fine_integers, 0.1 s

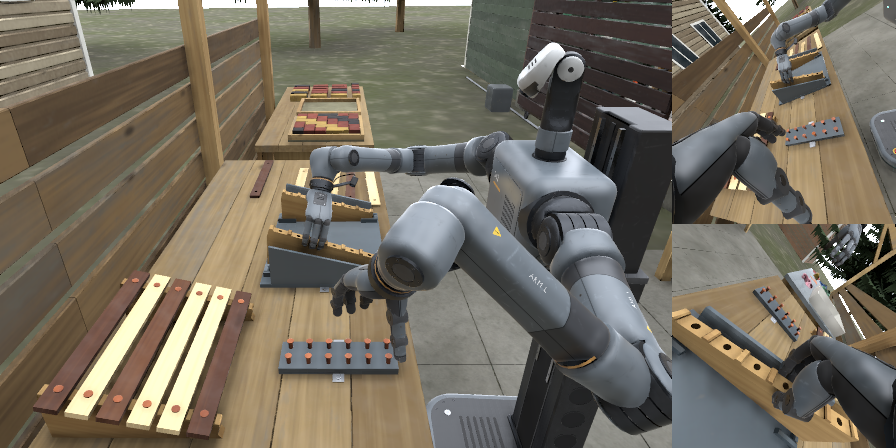R 565 -104 99, 22 4 -97, -6 100 3, 17, tips 17 32 122, 25 64 124, 6 65 124, -14 65 121. L 419 420 264, -1 0 -100, -50 87 0, 96, tips 17 13 122, 29 -106 123, 6 -107 125, -18 -107 121. Base. Camera 444 929 702, 6 -88 -47, -100 -6 -1
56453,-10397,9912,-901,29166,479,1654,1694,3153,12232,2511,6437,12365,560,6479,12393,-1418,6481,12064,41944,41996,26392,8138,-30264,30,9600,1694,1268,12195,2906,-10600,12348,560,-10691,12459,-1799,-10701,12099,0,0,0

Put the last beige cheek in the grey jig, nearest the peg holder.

56453,-10389,9795,-900,29254,493,171,1849,5237,11441,2414,5267,11976,560,5867,12143,-1418,6190,11976,41903,41972,26441,8138,-30267,30,9600,1694,1268,12195,2906,-10599,12349,560,-10691,12459,-1799,-10702,12099,0,0,0
